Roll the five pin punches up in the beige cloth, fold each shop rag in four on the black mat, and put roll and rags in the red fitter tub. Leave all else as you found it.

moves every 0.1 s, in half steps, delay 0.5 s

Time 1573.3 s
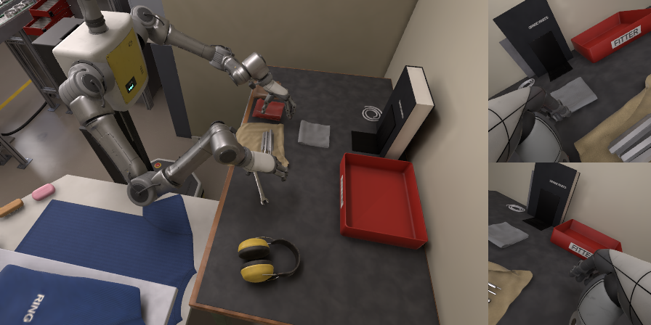C551 R518697398511597523599492489104t509489633i525612635m507613635r488613631e414699384 L535703480498599487402500519104t509510633i524392636m506388635r489388631e472688565

R511502519498498501500t502510500i500490500m500489500r500489500 L501498506t502489500i501507499m500511500r500511500
R513504523496498502500t502510500i500489500m500489500r500489500 L501498506t502489500i501508500m500511500r500511500
R513504525497498503500t502511500i500489500m500489500r500489500 L500498509t502489500i500510500m500511500r500511500
R515504524t502511500i500489500m500489500r500489500 L500498509498502501500t501496500i500511500m500510500r500505500
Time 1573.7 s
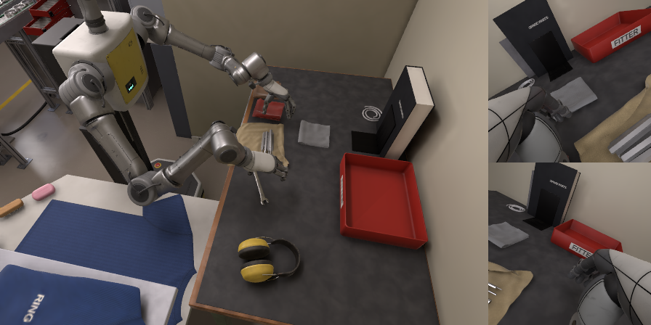C551 R519697399510597523599492490091t510498634i525605635m507606635r489605631e415699384 L535703480498599487402500519088t510500634i524396636m506396635r489396631e472688565

R515504524496498502500t501509500i500495500m500489500r500495500 L500498509t500497500i500511500m500505500r500505500
R513504525496498502500t500503500i500495500m500495500r500495500 L500498509t500498500i500505500m500504500r500503500
R513504525496498502500t500502500i500496500m500496500r500497500 L500498509497500499500t499500500i500501500m501500500r500503500
R515506524496498502500i500498500m500500501 L500498509t500495500i500502500m500503500
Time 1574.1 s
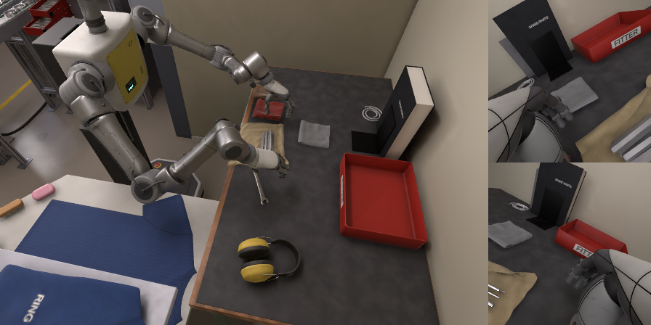C551 R522699403508597521599494491065t512511634i525591635m507592635r489591631e418698386 L536703481497599486402500520063t512487634i525406635m506409635r489410631e472688566

R515504524496498502500t500506500i500496500m500498500 L500498509498502501500t500499500i500502500m500501500
R515502524t500501500i500499500m500499500 L501498506t500497500
R515504524499498503500t500503500i500497500 L501498506t500501500
R514504522497498503500t500498500i500501500 L499498507
